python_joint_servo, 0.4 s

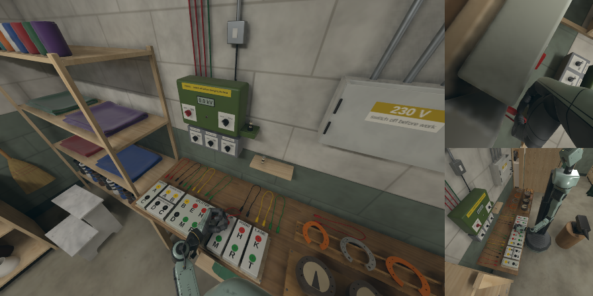R joints 38 -12 107 -79 -67 -3, 221 -419 88, -76 -62 -17, 63 -77 0, 0, tips 22 45 129, 25 68 132, 8 52 82, -14 49 74. Torso joints 645. Base. Head -62 38. Camera 71 -76 838, 37 -70 -62, -88 -47 0
arm.servo_j([0.661, -0.201, 1.864, -1.376, -1.162, -0.058])
arm.gripper.move(0.000)
arm.move_thumb(0.022, 0.045, 0.129)
arm.move_index(0.025, 0.068, 0.132)
arm.move_middle(0.008, 0.052, 0.082)
arm.move_ring(-0.014, 0.049, 0.074)
torso.move(0.645)
base.move(0.000, 0.000, 0.000)
head.move(-1.083, 0.664)

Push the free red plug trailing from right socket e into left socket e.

arm.servo_j([0.646, -0.197, 1.880, -1.372, -1.182, -0.078])
arm.gripper.move(0.011)
arm.move_thumb(0.022, 0.035, 0.129)
arm.move_index(0.023, 0.078, 0.131)
arm.move_middle(0.007, 0.052, 0.089)
arm.move_ring(-0.014, 0.049, 0.078)
